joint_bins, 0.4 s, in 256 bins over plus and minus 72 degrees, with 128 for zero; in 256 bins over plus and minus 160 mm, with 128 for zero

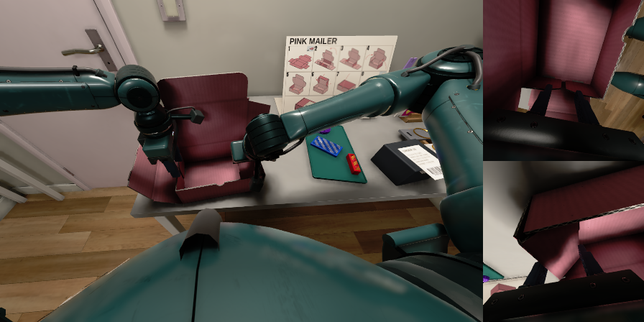R joints 98 35 -106 130 -125 81 -80, 421 -92 56, 53 2 -84, -3 100 1, 55. L joints 107 35 -106 112 101 -79 -18, 406 109 80, 0 -1 -100, -100 4 0, 43. Torso joints 293. Base. Head -10 49. Camera 104 -14 417, 64 -12 -76, -18 -98 0

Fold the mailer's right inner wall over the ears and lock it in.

127 128 127 128 125 128 129 104 128 128 128 128 128 128 128 103 128 128 128 128 128 128
